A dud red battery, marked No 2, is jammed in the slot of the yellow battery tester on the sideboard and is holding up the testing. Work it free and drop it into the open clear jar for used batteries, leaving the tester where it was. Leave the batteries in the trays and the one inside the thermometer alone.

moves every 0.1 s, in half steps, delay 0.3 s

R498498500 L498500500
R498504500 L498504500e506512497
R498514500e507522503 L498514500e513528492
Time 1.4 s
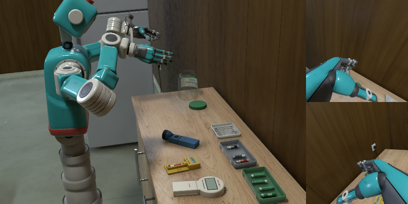C523 R505573520578530556557504418063t510492581i514569582m503570583r492570580l481569568e456588472 L498580605578542453448501415063t510508581i514431582m503430583r492430580l481431568e442598642

R498528500e511538504 L498528500e519548489
R498542500e513552504 L498542500e521562489
R498552500e509558503 L498552498e519570489
R498558500e506560501 L498558498e513574490
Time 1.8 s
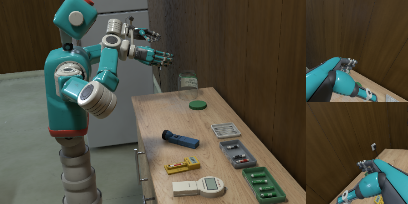C523 R505577520577530556557504418063t510492581i514569582m503570583r492570580l481569568e457592472 L498583605577543453448501415063t510508581i514431582m503430583r492430580l481431568e443604641

R498552498500500500500e506554501 L498552500e513566490
R496546499e506550501 L496546501e513560492
R496544501e511552504 L496544501e515558492
R498542500e515556508 L498544500e517556489
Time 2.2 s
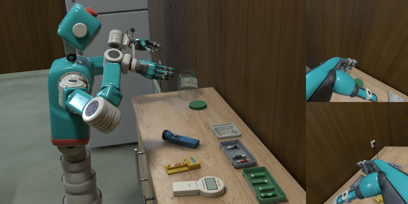C523 R505589520577530556557504418063t510492581i514569582m503570583r492570580l481569568e458604472 L498595605577543453448501415063t510508581i514431582m503430583r492430580l481431568e446618639

R502544500e515556508 L498544500e517556489
R504546499500500502500e513554506 L498542500e519558489
R504548501e513550506 L496540501e520556487
R502540502498500502500e515546508 L496532499e526550484
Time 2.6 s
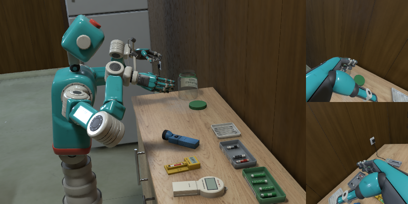C523 R505598520577530556557504418063t510492581i514569582m503570583r492570580l481569568e460616473 L498605605577542453448501415063t510508581i514431582m503430583r492430580l481431568e449631637

R500524500e513532506 L496518499e526536484
Le516518487
R498500500
hold
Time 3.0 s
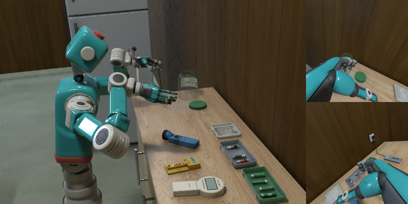C523 R506607520577532555557505418063t510492581i514569582m503570583r492570580l481569568e463625474 L498612605577543453448501415063t510508581i514431582m503430583r492430580l481431568e454641634

L496500501
hold
Rt502501500i500501500 L498500500
Rt518512502i501504498m500504500r500501500
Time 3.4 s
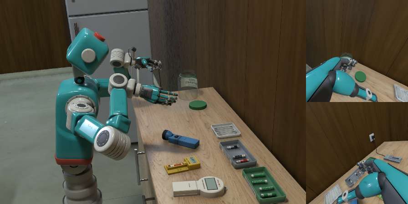C523 R507607520577532555557505418063t510492581i514569582m503570583r492570580l481569568e463625474 L498612605577542453448501415063t510508581i514431582m503430583r492430580l481431568e455641633

Rt535531495i502515492m500513497r499508497l499502499
Rt538550482i503522486m500524490r498517492l497505496
Rt518559470i503521485m500522489r497519489l494509492
Rt494550472i502511490m500515491l493510490
Rm500509493r499507494l495508492
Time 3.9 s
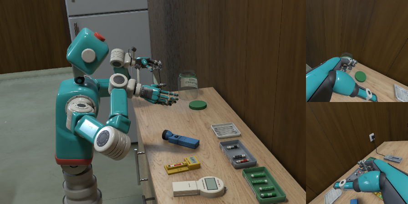C523 R507607520577532555557505418054t544518578i516582576m503583580r491578578l480570567e463625474 L498612605577542453448501415063t510508581i514431582m503430583r492430580l481431568e455641633

Rt491511494i499500500r500504497l497504495
Rt495499502i497491508m500493505r500499501
Rt496489507i494470517m500463514r501477511l501491506
Rt490479508i494449516m501436498r503446504l505465508
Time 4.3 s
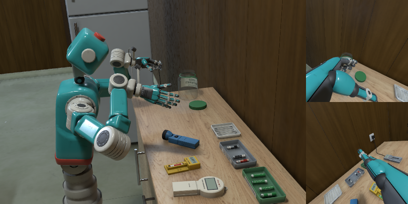C523 R507607520577532555557505418020t540566550i517593566m502600569r489592568l474579559e463625474 L498612605577543453448501415063t510508581i514431582m503430583r492430580l481431568e455641633

Rt483472503i497452508m501441477r504439478l510450491
Rt481473497i500468500m501465467r503458466l509458473
Rt485481495i501488498r502485471
Rt491489498i500497499l504497486
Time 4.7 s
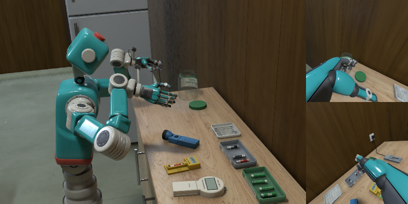C523 R507607520577532555557505418000t530549558i510548585m503539572r492541573l477544569e463625474 L498612605577543453448501415063t510508581i514431582m503430583r492430580l481431568e455641633

Rt497496498i500497499l501499496
Rt498498499m500500499l500500497 Lt502499500i500499500
Ri500497499 Lt518488502i501496498m500496500r500499500
Lt535469495i502485492m500487497r499493497l499498499
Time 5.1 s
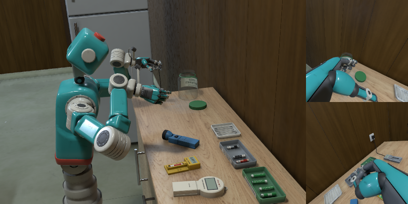C523 R507607520577532555557505418000t515530554i511535583m504528550r494526544l486525541e463625474 L498612605577543453448501415063t510508581i514431582m503430583r492430580l481431568e455641633

Ri500498500 Lt537450482i503478486m500476490r498484492l497495496
Ri500498500 Lt518441470i503479485m500478489r497481489l494491492
Lt495450471i502489490m500484491r498483488l493490490
Ri500499500 Lm500491493l495492492
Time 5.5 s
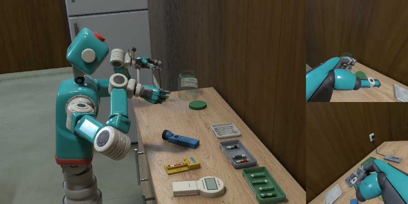C523 R507607520577532555557505418000t514529553i511532582m504529549r494526544l485525539e463625474 L498612605577543453448501415054t543482578i516418576m503417580r491423578l480430567e455641633

Ri500501500 Lt491489493i499500500l497496495
Lt496501502i497509508m500509506r500501501
Lt496511507i494530517m500540512r501524513l500509506
Ri499500500 Lt490520509i494551516m501564495r503555506l505535508
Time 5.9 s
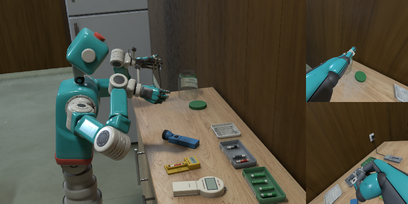C523 R507607520577532555557505418000t514529553i511531582m504529549r494526544l485525539e463625474 L498612605577543453448501415019t541433549i517407566m503401570r489406566l474421559e455641633

Ri500499500 Lt482527504i497548508m502558472r504563479l510550491
Ri500501500 Lt480526498i500535499m500532467r504543466l510542473
Lt485519496i501515497m500509483r502515474l508518471
Lt491511496m500502495
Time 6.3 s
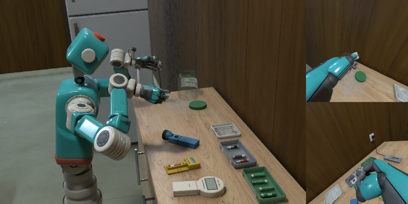C523 R507607520577532555557505418000t514529553i512530582m504529549r494526544l485525539e463625474 L498612605577543453448501415000t530450558i511452585m503462570r492459573l477456569e455641633

Ri499500500 Lt496503497m501500498r500500496
Ri500499500 Lt498503499i500502500l500500498
R497502505502496502500i500501500
R496506515507490505500 Li500503499m500500499
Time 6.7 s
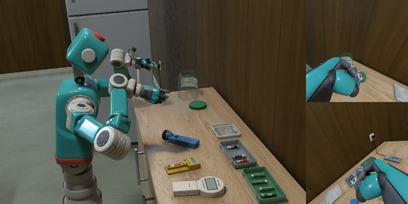C523 R507607520577532555557505418000t514529553i512530581m504529549r494526544l485525539e463625474 L498612605577543453448501415000t515469554i512467582m504472551r494474546l485474540e455641633

R496510525510482511500i500502501 Li500501500
R493514537517474516500 Li500499500
R489514550523464519500e502506502
R483510561532458522500e500502498
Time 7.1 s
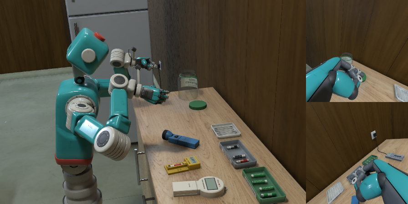C523 R506608523571533562562511423000t514529553i512531582m504529549r494526544l485525539e463626474 L498612605577543453448501415000t514471554i512470582m504471549r494474544l485474539e455641633

R474504567540452524500e500502502
R464494570549448531500e505508503
R456480569560446535500e505506505
R449464564571444542500e505510505
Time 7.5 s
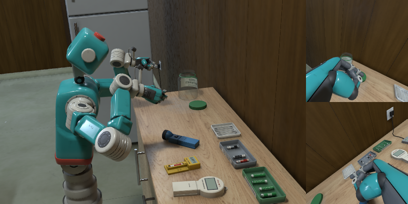C523 R503611536544525586578536449000t514529553i512531582m504529549r494526544l485525539e463626474 L498612605578542453448501415000t514471554i511468582m504471549r494474544l485474539e455641633

R447442552582446548500e505512503
R451420536592448557500e505510503
R462402514601452564500e505508505
R482390485608456571500e505512505
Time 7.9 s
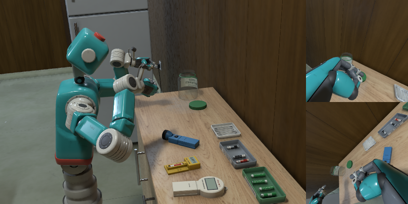C523 R492602550504482598570571509000t514529553i512531582m504529549r494526544l485525539e464628475 L498612605577543453448501415000t514471554i511468582m504471549r494474544l485474539e455641633

R509386454613462578500e505514505
R542394427616470586500e507514507
R573416404617478592500
R599450390618484598500e507514507
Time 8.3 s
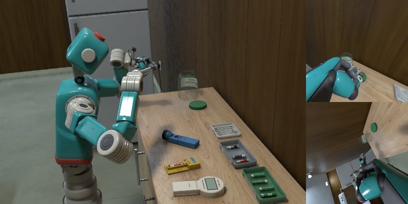C523 R488578546505418557519557580000t514529553i512531582m504529549r494526544l485525539e464629475 L498612605577543453448501415000t514471554i511468582m504471549r494474544l485474539e455641633

R616492383614490602500e507514509
R624540384609498607500e505514507
R616582396601504608500e505514507
R598618412593508609500
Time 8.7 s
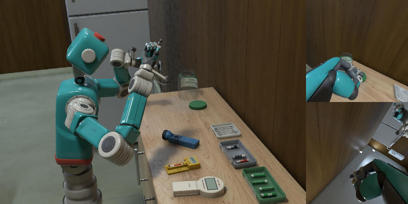C523 R510567522563424486494477597000t514529553i512531582m504529549r494526544l485525539e465632476 L498612605577543453448501415000t514471554i511468582m504471549r494474544l485474539e455641633

R573640434585510609500
R542652455575512606500
R512652474562512604500
R487642484552512601500e507512509
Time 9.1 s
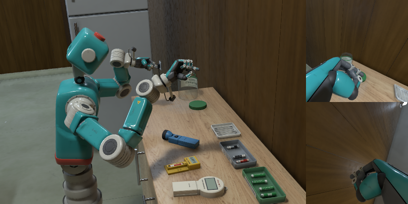C523 R532593502589513457539430560000t514529553i512531582m504529549r494526544l485525539e465634477 L498612605577543453448501415000t514471554i511468582m504471549r494474544l485474539e455641633

R470628488545512596500e507514509
R460610488538510589500e505510507
R454590487532506580500e503510506
R450568489527504569500
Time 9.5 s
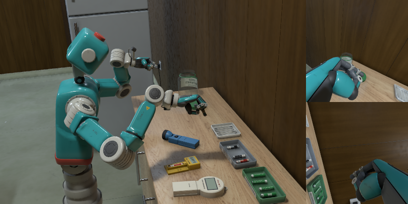C523 R531625498548583471587460529000t514529553i512531582m504529549r494526544l485525539e465636477 L498612605577543453448501415000t514471554i511468582m504471549r494474544l485474539e455641633

R455548495520500556500
R461532498516498542500
R469522499513498530500
R480512499507500519500
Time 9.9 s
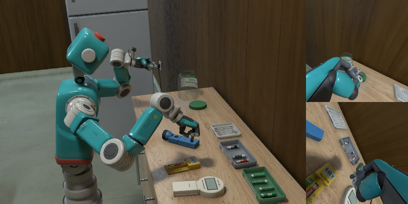C523 R520641496499599489597503522000t514529553i512531582m504529549r494526544l485525539e465637477 L498612605577543453448501415000t514471554i511468582m504471549r494474544l485474539e455641633

R490504501503500510500
hold
R498498500
hold
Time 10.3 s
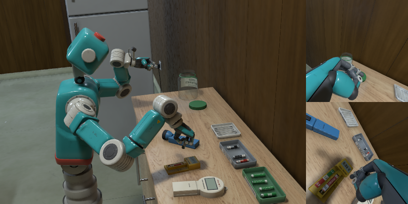C523 R516645496483598496596518524000t514529553i512531582m504529549r494526544l485525539e465637477 L498612605577543453448501415000t514471554i511468582m504471549r494474544l485474539e455641633

hold
hold
R496498501
R494498501
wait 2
L498498488506504497500e498496502
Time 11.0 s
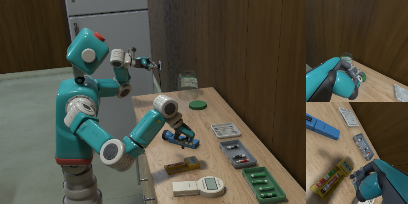C523 R515644496483598496596518524000t514529553i512531582m504529549r494526544l485525539e465637477 L498612605577543453448501415000t514471554i511468582m504471549r494474544l485474539e455641633

L500498474509510495500e497490507
L500498460515516492500e499486506
L502498449519520491500e506484501
L506498443523524490500e515488492
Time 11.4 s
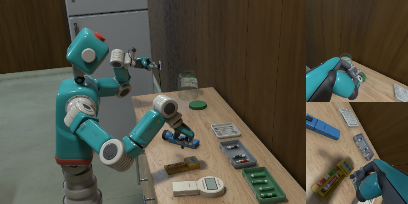C523 R515644496483598496596518524000t514529553i512531582m504529549r494526544l485525539e464637477 L498612602577543452445505416000t514471554i511468582m504471549r494474544l485474539e455640634

L505498439523526490500
L503498437525526488500
L501498437525524488500
L501498437525524488500
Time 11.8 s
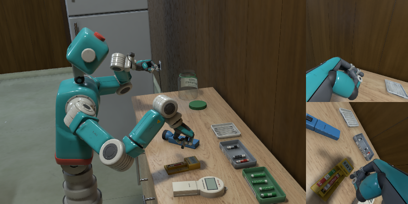C523 R515644496483598496596518524000t514529553i512531582m504529549r494526544l485525539e464637477 L499612590571546447433521429000t514471554i511468582m504471549r494474544l485474539e458637632

L503498437523526489500
L503498437523526489500
L503498439523524489500
L503498439525524488500
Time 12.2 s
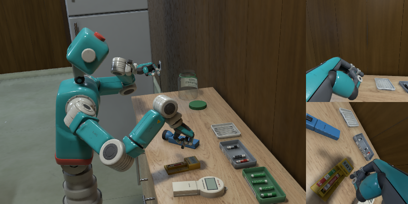C523 R515644496483598496596518524000t514529553i512531582m504529549r494526544l485525539e464637477 L500612576565550443424539447000t514471554i511468582m504471549r494474544l485474539e463636626

L503498439525526488500
L503498439523526489500e517486475
L503498439523524489500
L503500439525524488500
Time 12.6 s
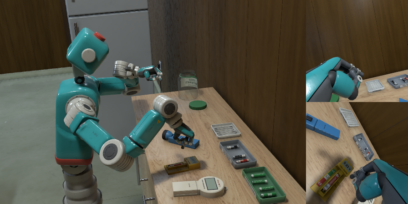C523 R515644496483598496596518524000t514529553i512531582m504529549r494526544l485525539e464637477 L501612562559555441421553470000t514471554i511468582m504471549r494474544l485474539e468634620

L503504439525526488500
L502508443523526489500
L502512445523524490500
R496498503 L502516443523524490500
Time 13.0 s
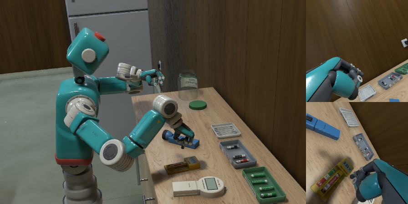C523 R515644496483598496596518524000t514529553i512531582m504529549r494526544l485525539e465637477 L502612549553561441422563495000t514471554i511468582m504471549r494474544l485474539e471631614

L503524439523524489500
L504538433521522489500e509502464
L503552429521520491500e508508458
L502564431519520491500e506518457
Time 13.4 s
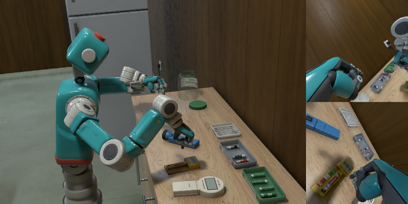C523 R515644496483598496596518524000t514529553i512531582m504529549r494526544l485525539e465637477 L503617536548567443429568520000t514471554i511468582m504471549r494474544l485474539e474630607

L502572435517520491500e502524459
L503574439517518491500
L501574441517518491500e499512456
L500570445517518493500e500498460
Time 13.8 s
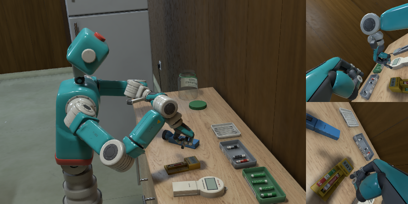C523 R515644496483598496596518524000t514529553i512531582m504529549r494526544l485525539e465637477 L504630521544572446438568540000t514471554i511468582m504471549r494474544l485474539e475633598

L501560453515516494500e500494462
L501544465511510494500e497504468
L501528478508506497500e496506474
L499514490e498502486
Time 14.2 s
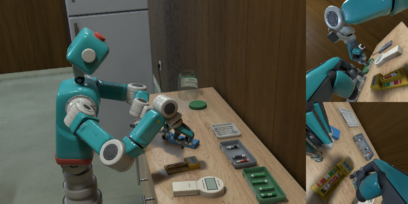C523 R515644496483598496596518524000t514529553i512531582m504529549r494526544l485525539e465637477 L505645509541576450448565555000t514471554i511468582m504471549r494474544l485474539e475635590

L496504499500502500500e499500496
hold
hold
hold
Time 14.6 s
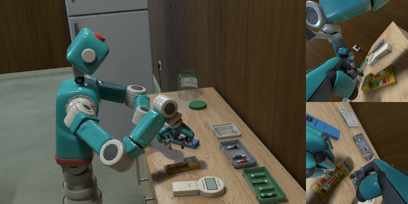C523 R515644496483598496596518524000t514529553i512531582m504529549r494526544l485525539e465637477 L505649505541577451451564559000t514471554i511468582m504471549r494474544l485474539e474635587

hold
L496498503
hold
L496498503
hold
L496498503
hold
R498506502 L498506498
R500518502e495502497 L503520491
R501528504e493502495 L504532485
R501532504498500502500e493506497 L506538483
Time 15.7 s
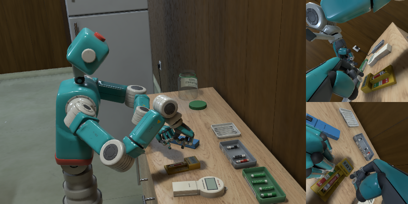C523 R515645496483598496596518524000t514529553i512531582m504529549r494526544l485525539e464637477 L505649505541577451451564559000t514471554i511468582m504471549r494474544l485474539e474636587

R501532504e498510502 L504538483500500498500
R501532504500500502500 L504534487
R501532504500500502500 L501530492
R499528504 L500526498
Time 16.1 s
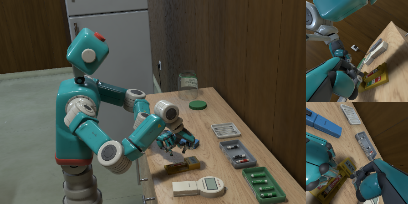C523 R516651496482598495595519524000t514529553i512531582m504529549r494526544l485525539e463638476 L507657502541577451451564559000t514471554i511468582m504471549r494474544l485474539e472641582

R498518502 L496520503
R498508500 L497520505i500499501
L498524502i501505499
L500528502i501509498
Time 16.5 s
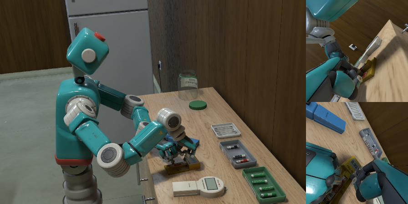C523 R517657497481598495595520524000t514529553i512531582m504529549r494526544l485525539e461641476 L507662500542576450451565559000t514471554i511465583m504471549r494474544l485474539e470644580

R500500500 L500526502i502514497
Li502518496
Li503523495
Li504524495
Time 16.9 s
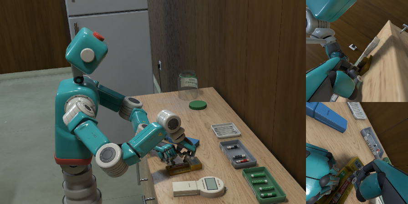C523 R516658497481598495595520524000t514529553i512531582m504529549r494526544l485525539e462641476 L506664501542575449452566558000t514471554i509452585m504471549r494474544l485474539e469647581

Li504527493
hold
Li503531491
R501500494
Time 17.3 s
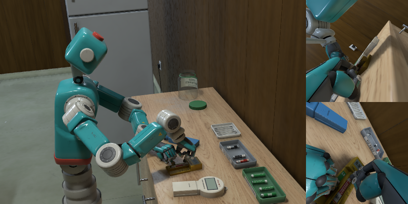C523 R517658497481598495595520523000t514529553i512531582m504529549r494526544l485525539e462641476 L506665501542575449452566558000t514471553i510451585m504471549r494474544l485474539e469647581

Li501533489
Li503531490
Li505532490
hold
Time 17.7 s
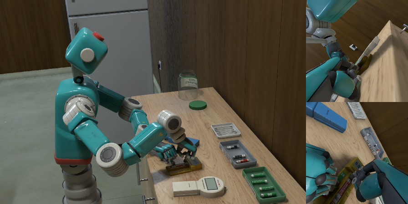C523 R517658497481598495595520524000t514529553i512531582m504529549r494526544l485525539e462641476 L506664501542575449452566558000t514471553i510451585m504471549r494474544l485474539e469647581

hold
R501500496
R503502493 L504520499i507533489
R503504493
R503506493 L504522499
R503512493
